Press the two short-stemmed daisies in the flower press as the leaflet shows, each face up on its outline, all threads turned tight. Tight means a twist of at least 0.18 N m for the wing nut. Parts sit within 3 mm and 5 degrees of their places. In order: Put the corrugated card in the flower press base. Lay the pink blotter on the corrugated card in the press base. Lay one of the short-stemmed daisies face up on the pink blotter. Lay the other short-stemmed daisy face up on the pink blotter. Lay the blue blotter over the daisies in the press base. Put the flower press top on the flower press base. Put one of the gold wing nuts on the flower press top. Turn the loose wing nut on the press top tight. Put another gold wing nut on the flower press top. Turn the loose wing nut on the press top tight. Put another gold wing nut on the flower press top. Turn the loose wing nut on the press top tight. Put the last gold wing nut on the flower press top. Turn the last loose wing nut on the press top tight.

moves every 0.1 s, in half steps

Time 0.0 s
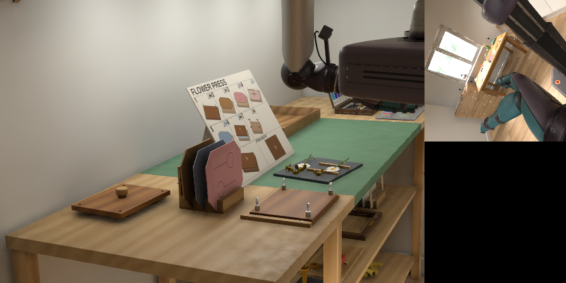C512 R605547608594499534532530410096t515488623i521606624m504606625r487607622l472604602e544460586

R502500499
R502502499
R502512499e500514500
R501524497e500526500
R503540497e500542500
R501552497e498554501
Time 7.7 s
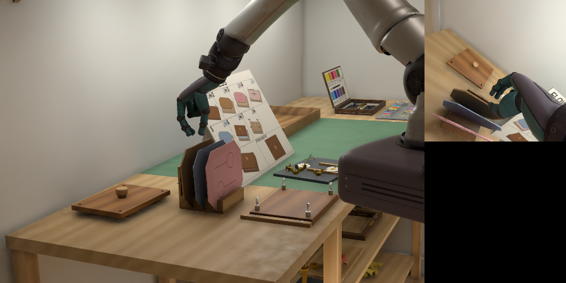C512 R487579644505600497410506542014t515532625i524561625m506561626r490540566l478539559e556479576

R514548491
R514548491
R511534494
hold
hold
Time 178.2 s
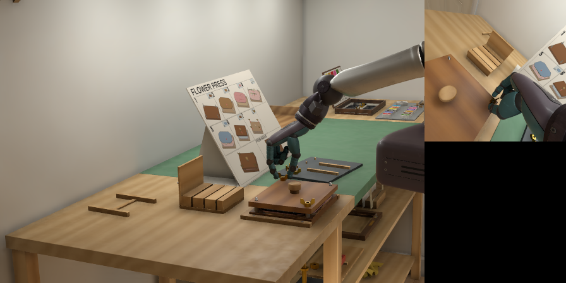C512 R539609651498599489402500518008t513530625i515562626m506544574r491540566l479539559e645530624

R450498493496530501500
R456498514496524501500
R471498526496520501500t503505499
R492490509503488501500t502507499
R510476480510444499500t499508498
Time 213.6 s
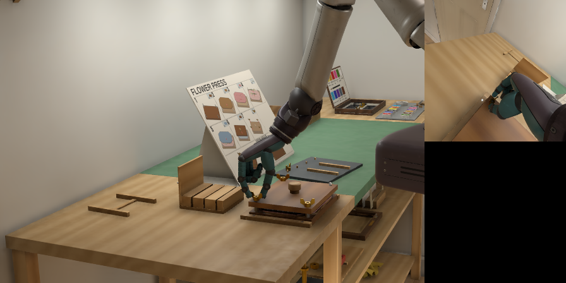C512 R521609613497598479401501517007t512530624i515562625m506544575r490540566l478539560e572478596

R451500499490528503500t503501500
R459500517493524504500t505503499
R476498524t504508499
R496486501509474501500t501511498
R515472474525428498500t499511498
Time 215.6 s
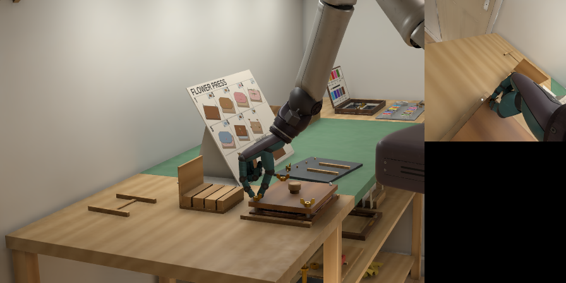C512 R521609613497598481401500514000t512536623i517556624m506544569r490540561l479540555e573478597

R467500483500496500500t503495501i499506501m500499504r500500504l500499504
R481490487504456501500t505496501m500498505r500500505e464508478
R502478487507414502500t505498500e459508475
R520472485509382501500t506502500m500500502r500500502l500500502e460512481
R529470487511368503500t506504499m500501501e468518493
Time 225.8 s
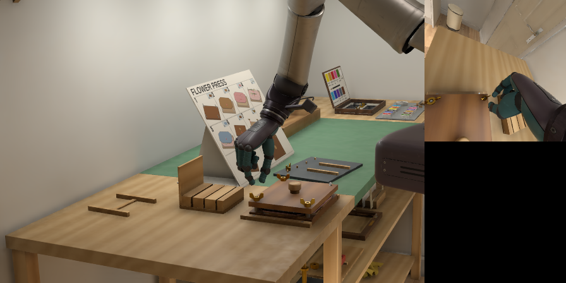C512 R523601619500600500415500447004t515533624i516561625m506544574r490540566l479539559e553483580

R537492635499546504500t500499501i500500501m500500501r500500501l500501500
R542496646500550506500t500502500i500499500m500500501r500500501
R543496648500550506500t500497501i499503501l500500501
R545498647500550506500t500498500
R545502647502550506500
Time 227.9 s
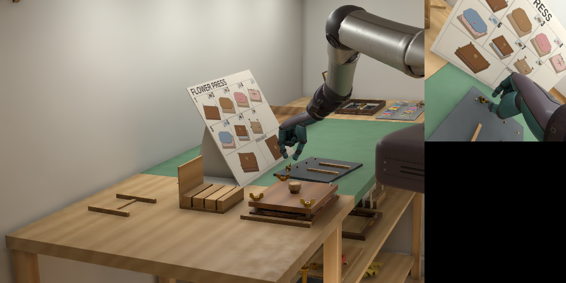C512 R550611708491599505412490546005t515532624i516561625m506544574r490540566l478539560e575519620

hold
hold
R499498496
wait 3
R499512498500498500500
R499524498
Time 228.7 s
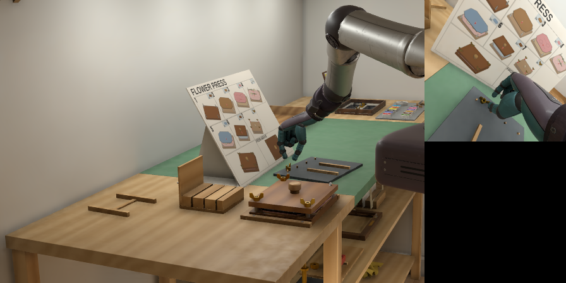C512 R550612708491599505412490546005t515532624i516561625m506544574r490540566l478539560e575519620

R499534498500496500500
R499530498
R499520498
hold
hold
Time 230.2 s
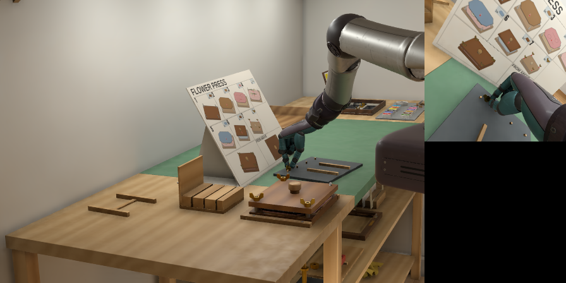C512 R549617708491599505411490544000t515539624i517552626m506544572r490540564l479540558e575523621

Rt501509497i502490497m500500497r500500497l501500497
Ri501491497m500500497r500500497l500500498
Rm500500497l500500498
Rm500500497r500500497l500500498
hold
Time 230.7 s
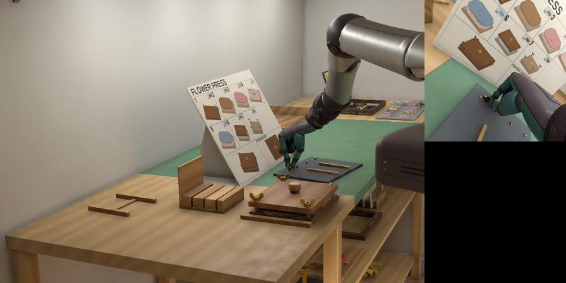C512 R549617708491599505411490544000t515538625i517551625m506544567r490540560l479540554e575523621

R501496497i501493498m500500497r500501497l500501498
R501492497
R505474488i501494498m500500497r500501498l500501498
R509450470500498500500
R518438438500494500500t502510497m500501498r499501498l500501499
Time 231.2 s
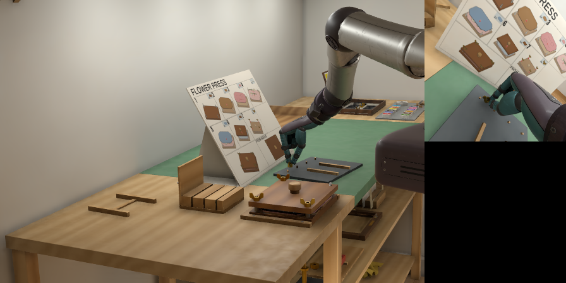C512 R550613706491599505411490544000t515538625i517551625m506544564r490541557l478541552e575520620

R529442399500490500500
R539456370500486500500
R544464354500484500500
R547468349498484501500
R546470347498484501500
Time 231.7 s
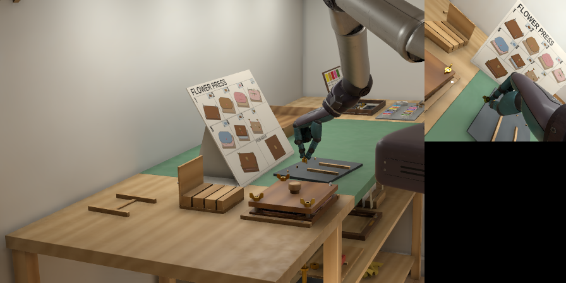C512 R558604679490599505407489536000t515538625i517551625m506545563r490542556l478542551e571497610

R546470347497484499500
R546470347497482499500
R545472351497482499500
R545474356498484501500
R537486384498488501500
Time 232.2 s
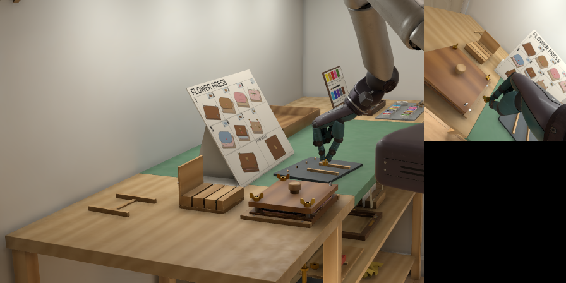C512 R567598649490599503404489525000t515538625i517551625m506545563r490542556l478542551e573481600

R525504425
R512518465
R505522488
R503518495
R503512497
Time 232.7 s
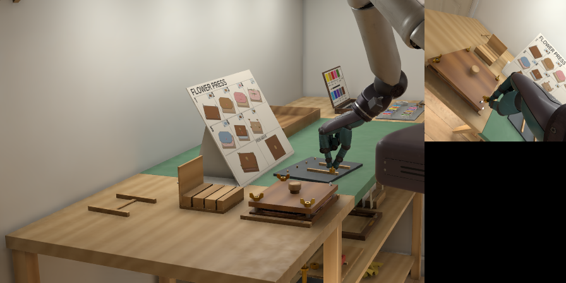C512 R569601642490599502403489523000t515538625i517551625m506545563r490542556l478542551e574480599

R502506499500498500500t503511497r500501500
R502502499
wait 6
R502498499
hold
hold
R498514507488500502500
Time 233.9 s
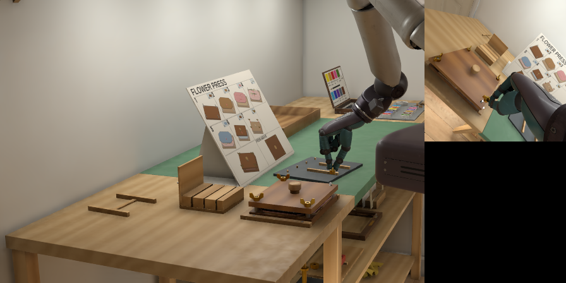C512 R569602642490599502403489522000t516538625i517551625m506545563r490543556l478542551e574480600

R496528514473502502500
R497536516468502504500
R497532511471500503500
R501522504482500502500
R502514499
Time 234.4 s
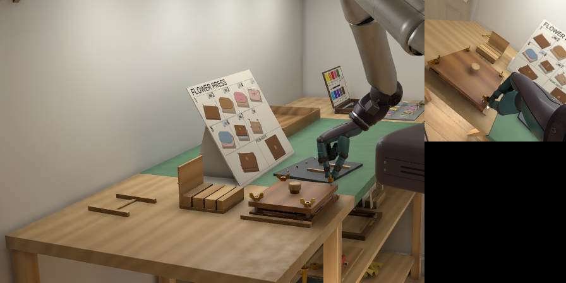C512 R568608644488598484403492524000t516538625i517551625m506545563r490543556l478542551e574488606

R501506496
R501502496
R500500494
R499500492503500501500
R499500490515500500500
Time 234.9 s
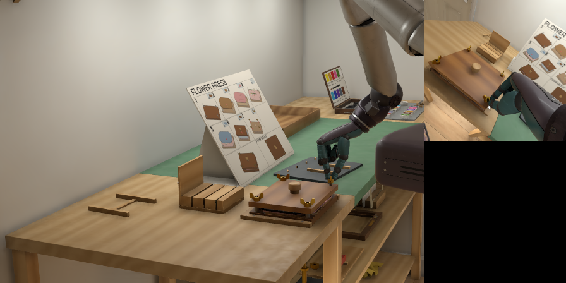C512 R568608643488598484403492524000t516538625i517551626m506545563r490543556l478542551e574489607

R499498490527500498500
R499498490530500497500
R501498491528500495500
R500500494518500496500
R501500496
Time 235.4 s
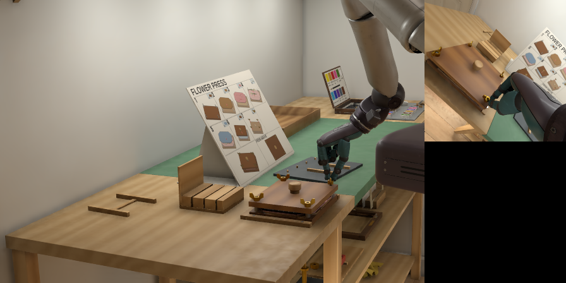C512 R568608643490600502403490523000t516538625i517551626m506545563r490543556l478542551e573485603

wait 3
Rt501506498i500497499
Rt501500500i500501500
Rt500498500i500502501
Rt501496500i500504501
Rt500491500i498514501m500499503r500499502l500499501
R502500499t500490499i498517500m500499506r500499504l500498504
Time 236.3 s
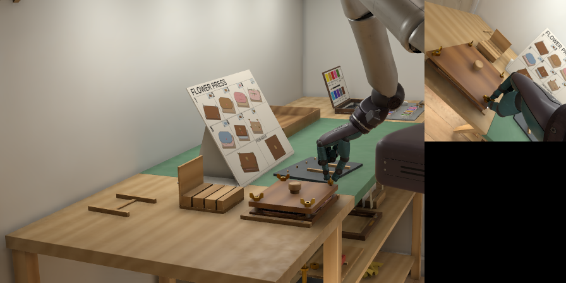C512 R568608643490600502403490523002t516533625i517556627m506545563r490542557l478541552e573485603

Rt499495499i498509498m500500506l500499503
Rt500501500i500501499m500500507r500499506l501499506
Rt500503500m500500505r500499505l501499504
Rt500503500i500497500m500499504r500499505l501499504
Rm500500502r500500502
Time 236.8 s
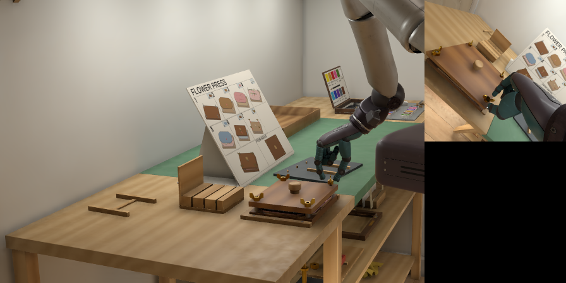C512 R568609643490600502403490523007t515531624i515563626m507543573r490540565l479539559e573485603

Rr500500501
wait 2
R501498485487500498500t500502499i500497499
R497496471473500496500t499500500i500499500
R487496464474498489500i500501500
R473498469483498486500t500499501
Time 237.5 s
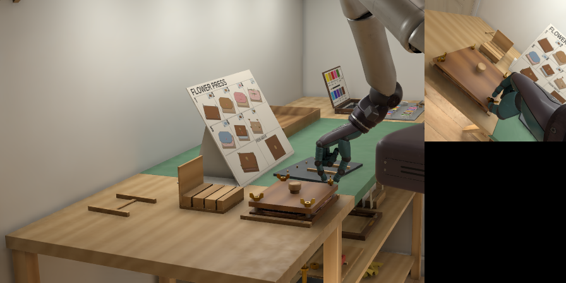C512 R567608639493599492403495523006t515531624i515561625m507544574r490540566l479539559e572485602

R458500488i500501500
R454500506
R462500520499500498500
R479498521500494500500t501505499
R499486498504464501500t499507498
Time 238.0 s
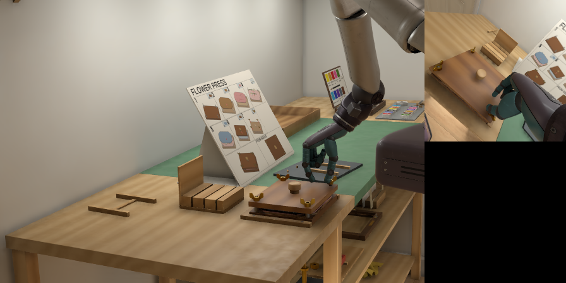C512 R560608639498599488402500522011t518527626i516562625m507544574r490540566l479539559e567485599

R519474473511430501500t497507498
R542468466515402501500t497506498
R557470476516390503500t498502499
R550484505514386506500t500499500
R533498531513386507500t500498501
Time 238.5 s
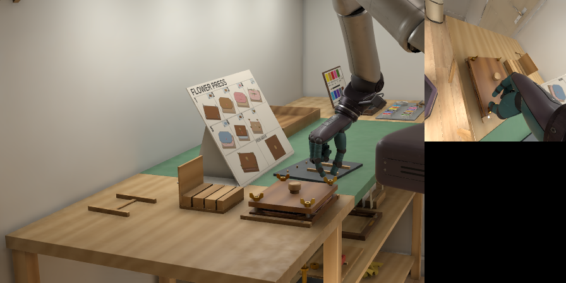C512 R567604636501600498408500461004t515534623i516562625m507544574r490540566l479539559e569485600

R510512532511386509500t500498501
R497522518509398510500
R494530502503468503500t501504499i501496499m500500499
R498532494494546495500t500501500i500498500m499500500
R503520497488608489500t501504499i500498499
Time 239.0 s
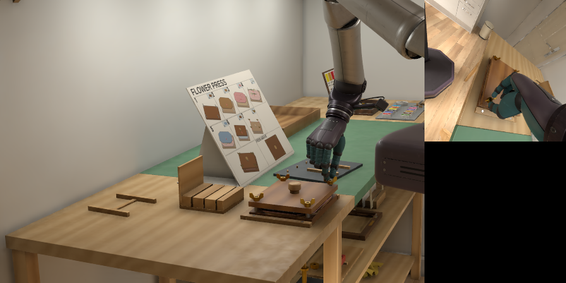C512 R567608640497600502434500425003t515534624i516560625m506544574r490540566l479539559e567492605

R505504503484632490500t501507498i501495498m500500498r500500498l500501498
R504494505481642493500t501507498m500500497r500500497l501500497
R504492499482638497500t501505499i500496499m500500498r500500498l501500498
R493494485485606499500t500501500i499499500m500500501r500500501l500500501
R480496475492570501500t500499500i499500500m500500502r500500502l500500502
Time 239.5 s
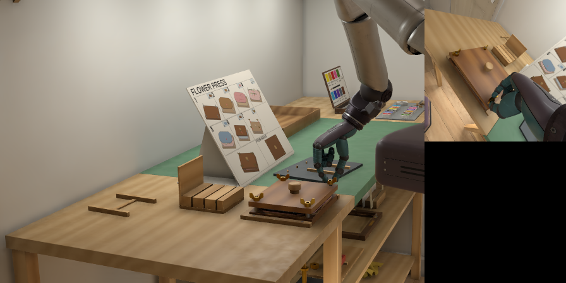C512 R568609640499600490400500508002t513535624i516559624m506544572r490540564l479539557e570486602

R460498481494540502500r500500502
R449500497496528501500
R457500518496524501500
R474498525t503508499i500499500
R497488503504476501500t500511498
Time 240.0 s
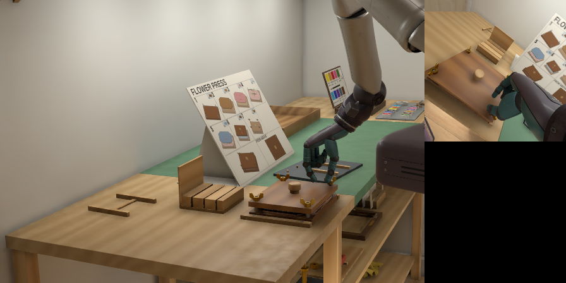C512 R561609640496599487405501532009t516528625i516559624m506544573r490540565l479539559e568484599

R516474476513430500500t499510498
R539466463517394501500t498508498
R554470470517378501500t499501500i500501500
R551484503516374503500t500496501i500502501m500500501
R534500529514372506500t500494501i499503501l500500501
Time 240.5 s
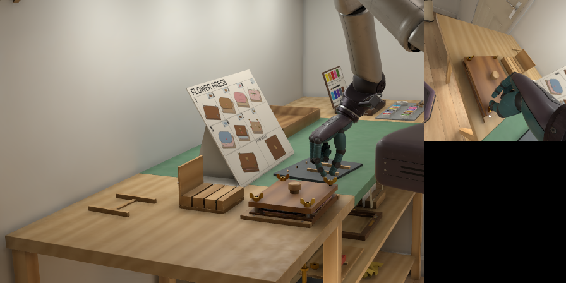C512 R567604636501600497405500469001t515536623i516560625m506544574r490540565l479539559e570484600

R512512532514372510500r500500501
R497520518512386511500t501500500i500499500
R494528500504458505500t500501500i500499500
R498532494494542495500
R503520497488606489500
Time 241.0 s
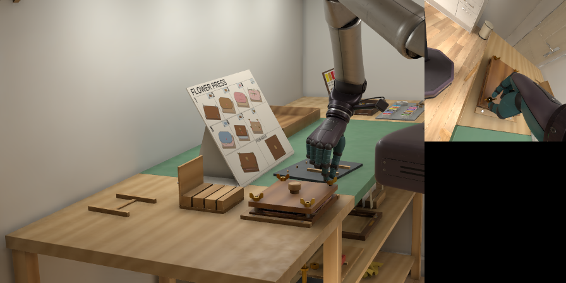C512 R567608640497600502434500425004t515533624i516560625m506544574r490540566l479539560e568492605

R506504505484632488500
R504492505481640493500
R504492499482636497500t501498500i500502500
R493494485487606498500
R481498474491570499500
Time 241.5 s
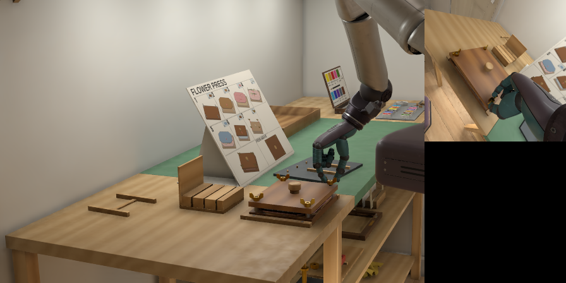C512 R568609640499600490400500508007t514531624i516562626m506544574r490540566l479539560e571486602

R461500483494540502500
R451500499496528501500
R457500518496524501500t504502500
R473498521498514501500t503505500
R501488496506468500500t501508499
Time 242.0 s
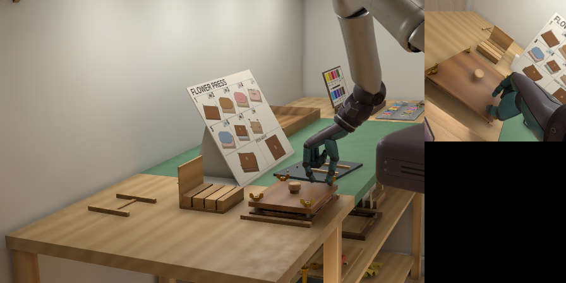C512 R561609640497599487405501532013t517525625i516562625m506544574r490540566l479539560e569484599

R525474467515416500500t499509499
R550468474520374502500t498508499
R562472497520356504500t498503499
R545486515519352507500t499499500
R517498515516358510500t499497500
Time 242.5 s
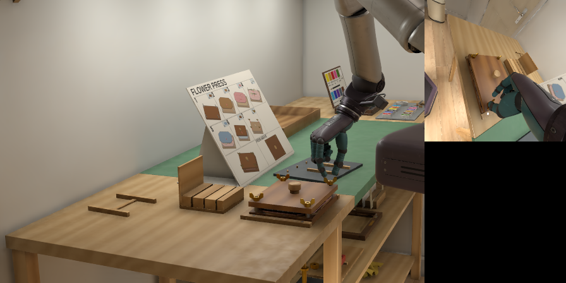C512 R568604638501600499409500458004t515534624i516562625m506544574r490540566l479539560e570485602

R499504509511396507500
hold
R500500500501478502500
hold
hold
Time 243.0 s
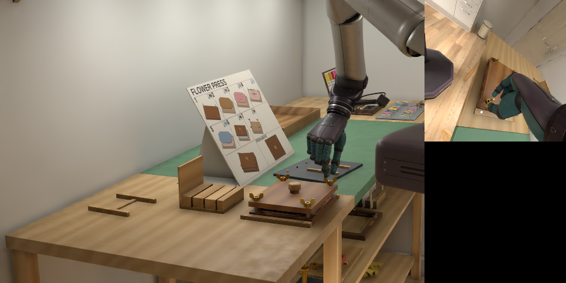C512 R567605640497600503437500422007t515531624i516562625m506544574r490540566l479539560e569490604

hold
R500522500497538497500t500503499i500497499
R501540502493576492500t501507498i501493498m500500498r500500498l500500498
R501534504487608492500t500502500i500498500m500499500r500500499l500500499
R504512505485618492500t500504499i500496499m500500499r500500499l500500499
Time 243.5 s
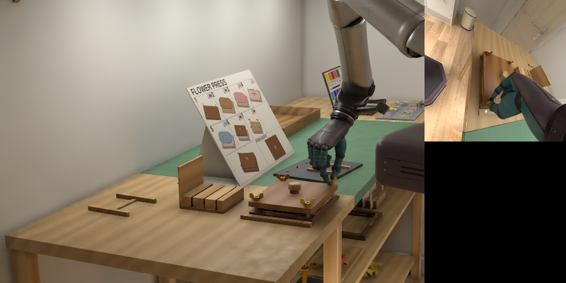C512 R567609640500600500416500446001t515535623i516559625m506544573r490540565l478539559e569491605

R505496503484622495500t502508498i501493498m500500497r500500497l501500497
R504492499484618497500t501507498i501494498m500500498r500500498l501500498
R495494485487592500500t500501500i500498500m500499500r500501500l501500500
R481496474492562501500t500498500i500501500m500500502r500500502l500500502
R460498481494538502500m500500502
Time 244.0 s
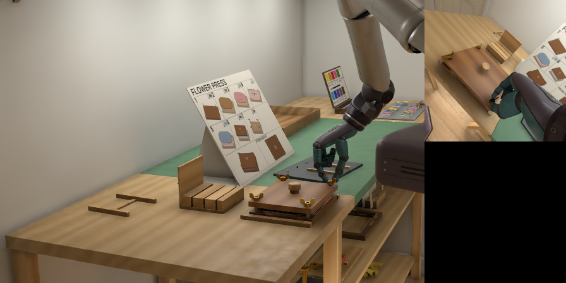C512 R567609639498599489402500517002t511534624i516558625m506543573r490541564l479539558e571485602

R449500497496526501500
R457502516496522501500t504503500
R474500523t504508499
R494488502504474501500t501511498
R515474474513430500500t499510498
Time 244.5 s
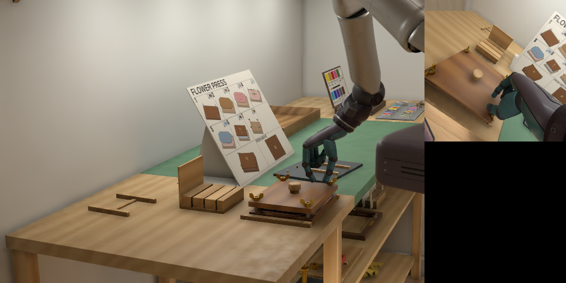C512 R560609640497599487404501529006t517530625i516560625m506544574r490540565l479539559e569484600

R537466463517394501500t498508498
R554470470518378503500t498504499
R549484501516372505500t499498501i499501501r500500501
R534498527515372508500t499495501i499502500l500500501
R512512530514372510500t500495501i499502500
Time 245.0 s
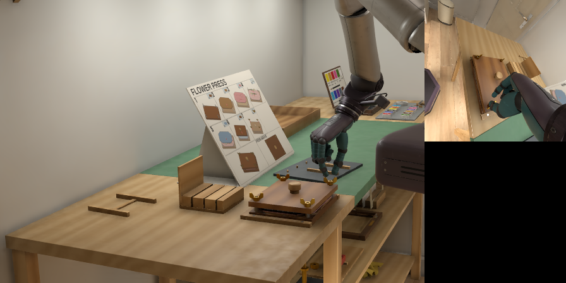C512 R568604638500600499412500452002t515535624i516561625m506544574r490540566l479539559e571486602

R497520518511386509500t500498501i500499500
R494528502503458503500i500500501
R498530494494540495500
R501520497489606491500
R503504503484632490500
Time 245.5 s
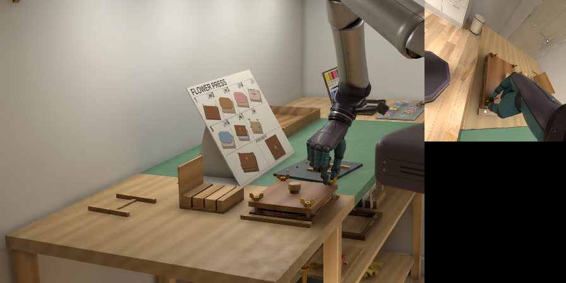C512 R567610640499600501422500437004t514533625i516561626m506544574r490540566l478539560e569492606

R504492505483640493500t501500500
R504492499482636495500t501499500i500501500
R496494487485606499500i500501499
R481498474490570501500t501499500
R462500480494540502500t502499499
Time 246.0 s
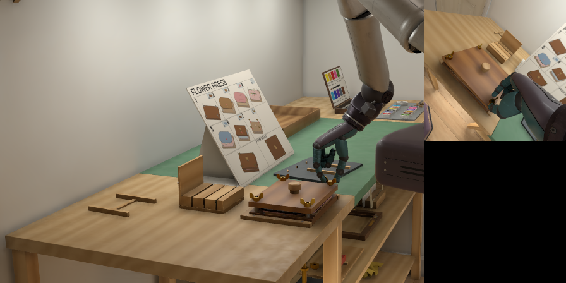C512 R567609639499599489401500517007t513531625i516562625m506544574r490540566l478539560e572485602

R449500497496528501500t503500499
R459500517498522501500t504502499
R476498524t504507499
R497486503504474501500t502510498
R513474475511430501500t499510498
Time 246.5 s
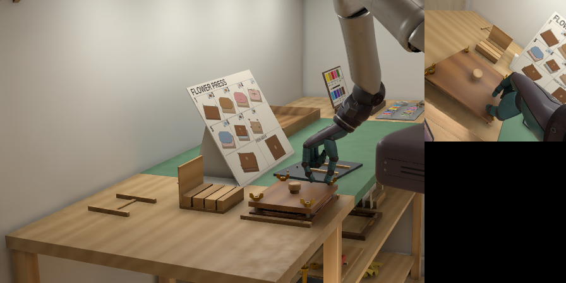C512 R561609640497599487404501530011t519527625i516562625m506544574r490540566l478539560e570484600

R535468464517394501500t497509498
R552470471517378501500
R549484501518372505500t498499501
R536498526514372506500t499496501
R513512529514372510500
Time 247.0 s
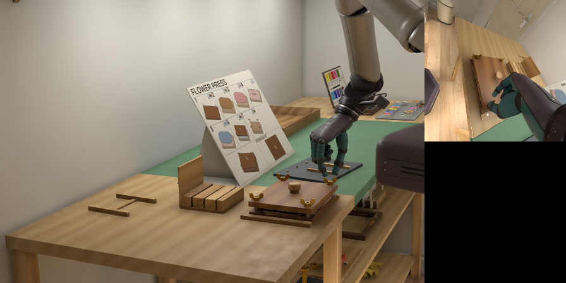C512 R568604638500600500412500452004t515533624i516562625m506544574r490540566l478539560e571485602

R499520517509386510500
R494528502503458503500t500504499i500497499l500500499
R498532494494540495500t500502500i500498500l501500500
R501520497489604491500t500503500i500498500
R505504503484632490500t501505499i501495499m500500497r500500498l500500498
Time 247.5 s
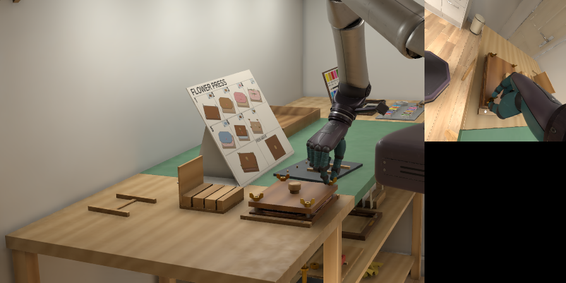C512 R567610640499600501422500437004t515533624i516561625m506544574r490540566l479539559e570492606

R504492505483640493500t501508498i501493498r500500497l500500497
R504494499482636495500t501506498i500494498r500500498l500500498
R493494485485606499500t500501500i500499500m500500501r500500501l501500501
R481498473490568501500t500497500i500502500m500500502r500500502l500500502
R460498481494540502500r500500502l500500502
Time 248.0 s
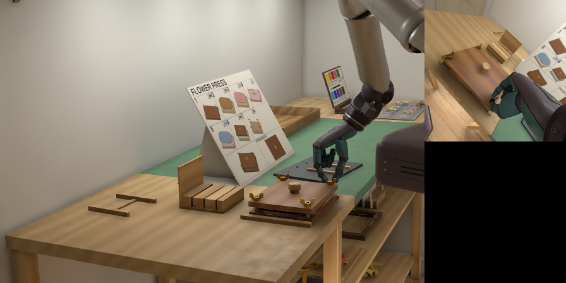C512 R567609639498599489401500517003t511533624i516559625m506544572r490540565l479539558e572484602

R449500497496528501500t503500500i500501500
R457500518498524501500m500500501
R473500521t503508499
R499488496506466500500t501510498
R523474467513414500500t499510498
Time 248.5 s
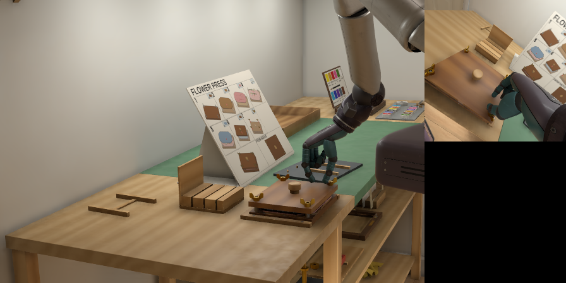C512 R560609640497599487404501529007t517530624i516560625m506544574r490540566l479539559e570484600

R550466474520374502500
R564472497520356504500t499502500
R545486515519352509500t499497501i499501501
R517500515518358509500t499496501
R498504507511396507500t500496501
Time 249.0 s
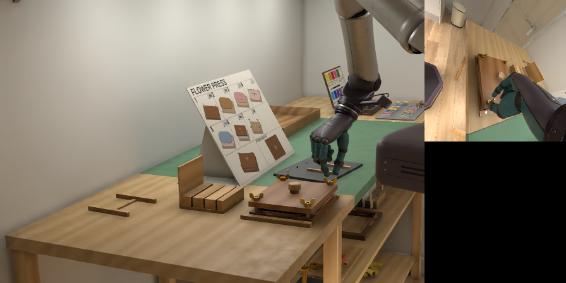C512 R568605639499600501420500441004t515534624i516562626m506544574r490540566l479539559e571487603

R496502501506442505500i500501500
hold
hold
R502500499500498500500
R500500500
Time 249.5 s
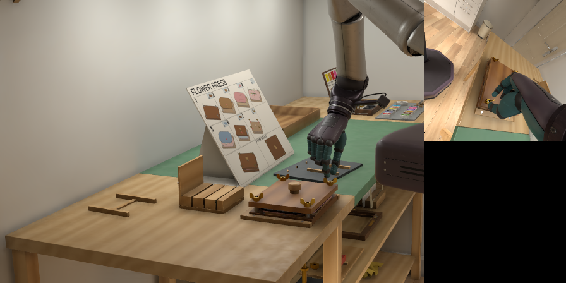C512 R568605640496600503437500422006t515532625i516562626m506544574r490540566l479539559e570489604

R500512500497520499500t500501500i500498500
R501532502494558494500
R501536504489592491500i500499500
R504522505487612492500t500501500
R504502505486620494500
